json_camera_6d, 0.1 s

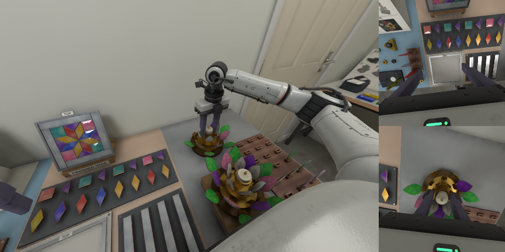R 87 25 577, 0 75 66, 89 -30 35, 51. L -366 165 206, 0 75 66, 90 -29 34, 128. Base. Camera 478, 0 -75 -66
{"right": {"position": [0.087, 0.025, 0.577], "rotation": [-0.462, -0.584, 0.667, 0.887, -0.301, 0.351], "gripper": 0.051}, "left": {"position": [-0.366, 0.165, 0.206], "rotation": [-0.446, -0.589, 0.674, 0.895, -0.294, 0.335], "gripper": 0.128}, "base": [0.000, 0.000, 0.000]}

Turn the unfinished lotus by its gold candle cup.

{"right": {"position": [0.087, 0.025, 0.577], "rotation": [-0.462, -0.585, 0.666, 0.887, -0.301, 0.351], "gripper": 0.031}, "left": {"position": [-0.366, 0.164, 0.206], "rotation": [-0.446, -0.589, 0.674, 0.895, -0.294, 0.335], "gripper": 0.128}, "base": [0.000, 0.000, 0.000]}
